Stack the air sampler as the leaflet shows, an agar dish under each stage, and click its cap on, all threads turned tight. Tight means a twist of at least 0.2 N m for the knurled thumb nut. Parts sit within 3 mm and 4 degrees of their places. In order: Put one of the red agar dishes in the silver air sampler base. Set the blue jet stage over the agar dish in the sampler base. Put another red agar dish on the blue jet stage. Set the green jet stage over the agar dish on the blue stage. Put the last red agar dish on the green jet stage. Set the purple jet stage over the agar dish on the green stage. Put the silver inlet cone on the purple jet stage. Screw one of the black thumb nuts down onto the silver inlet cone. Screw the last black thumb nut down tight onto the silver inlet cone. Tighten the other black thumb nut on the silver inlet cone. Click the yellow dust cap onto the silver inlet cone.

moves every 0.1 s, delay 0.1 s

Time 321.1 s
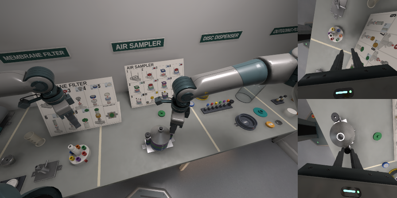C546 R528637324500600500522500597025e610546322 L409630328500600500431500572032e340546280

R502500499500523500500
R502500499500546500500
R502500499500565500500e500505500
R502500499500574500500
R502500499500577500500
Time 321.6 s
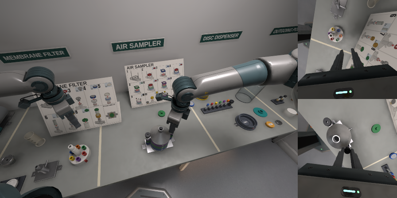C546 R528637324500600500554500584025e610547322 L409630328500600500431500572032e340546280

R502500499500578500500
R502500499500579500500e500506500
R502500499500579500500
R502500499500579500500
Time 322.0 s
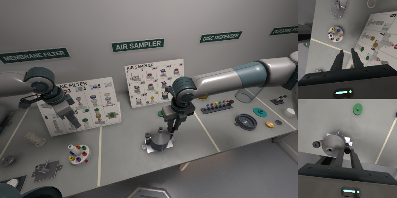C546 R528637324500600500598500519025e611549321 L409630328500600500431500572032e341546280

R502500499500579500500
R502500499500579500500e503507499
R502500499500579500500
R502500499500579500500
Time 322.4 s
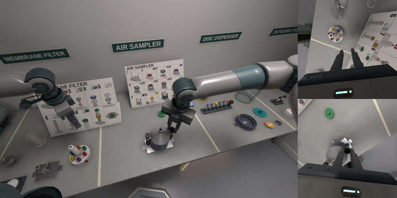C546 R528638324500600500581500441025e611552321 L409631328500600499431500572032e341547281

R502500499500579500500e503508499
R502500499500579500500
R502500499500579500500e502507500
R502500499500579500500
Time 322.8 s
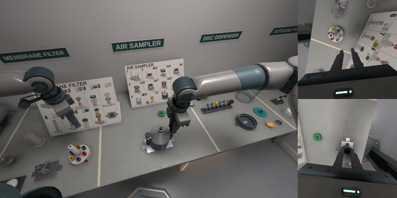C546 R528637324500600500511500401025e612553321 L409630328500600500431500572032e340546280

R502499499500579500500
R502499499500578500500e501506500
R502499499500578500500
R502499499500579500500
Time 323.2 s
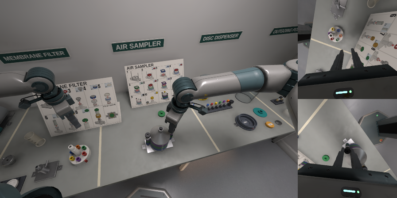C546 R528637324500600500435500424025e612556321 L409630328500600500431500572032e340546280

R502499499500579500500
R502499499500579500500e502509499
R502499499500578500500
R502499499500578500500e502507499
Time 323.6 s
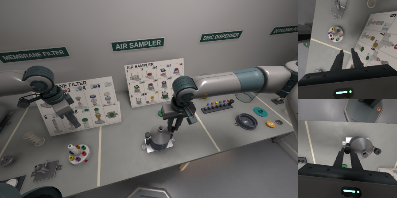C546 R528636324500600500400500497025e612557321 L409629328500600500431500572032e340546280

R502499499500578500500
R502499499500579500500
R502499499500575500500e501508499
R502499499500556500500
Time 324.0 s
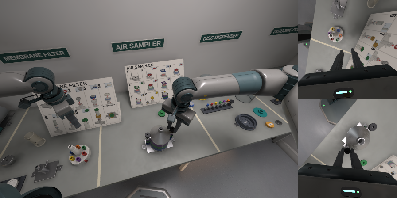C546 R528637324500600500429500571025e612561320 L409630328500600500431500572032e340546280

hold
hold
hold
hold
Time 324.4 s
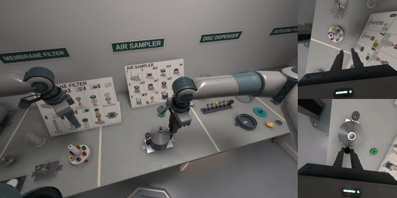C546 R528637324500600500470500595025e613562320 L409630328500600500431500572032e340546280

hold
R502499499500500500510
R502499499500500500506
hold
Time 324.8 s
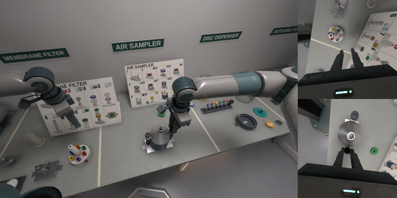C546 R528637324500600500471500596029e613562320 L409630328500600500431500572032e340546280

hold
R500499499500496500500
R500499499500477500500
R501499499500455500500
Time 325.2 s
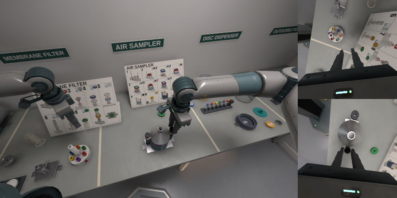C546 R528637324500600500471500596031e612562320 L409630328500600500431500572032e340546280

R501500498501436500500e499492501
R501500498501427500500
R501499499500423500500
R501499499500422500500e499490501
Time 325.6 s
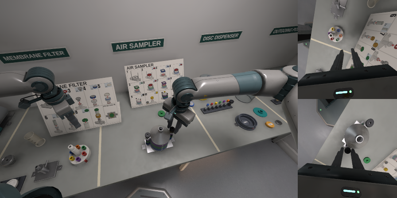C546 R528637324500600500425500567031e612560320 L409630328500600500431500572032e340546280

R501499499500421500500
R501499499500421501500
R500499499500421501500e500492500
R501499499500421500500
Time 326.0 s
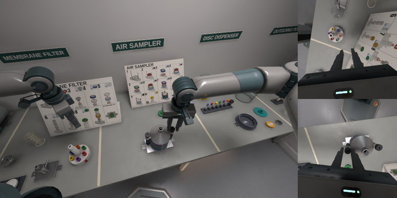C546 R528637324500600500400500490031e612557321 L409630328500600500431500572032e340546280

R501499499500421500500
R500499499500421500500e498492501
R501499499500421500500
R501499499500421500500
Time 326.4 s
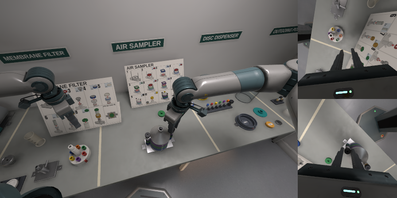C546 R528637324500600500440500420031e612555321 L409630328500600500431500572032e340546280

R501499499500421500500e498492501
R501499499500421500500
R501500499500421500500
R501500498500422500500e498492501
